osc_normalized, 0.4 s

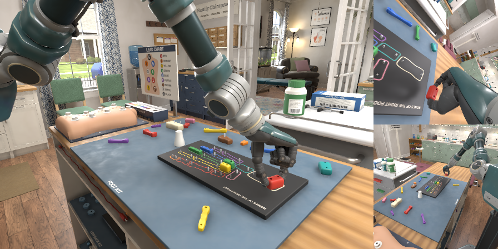R -17 -709 85, -24 -11 -97, 40 -92 1, 21, tips 15 20 124, 15 68 126, 6 45 62, -10 42 56, -22 41 51. Base. Camera -478 -523 362, 95 2 -30, 1 -100 -4

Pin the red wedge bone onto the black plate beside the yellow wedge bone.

[0.358, 0.039, -0.001, -0.006, 0.002, 0.762, 0.88, 0.000, 0.000, 0.000, 0.000, 0.000, 0.000, 0.000, 0.000, 0.000, 0.000, 0.000, 0.000, 0.000, 0.000, 0.000, 0.000, 0.000, 0.000]
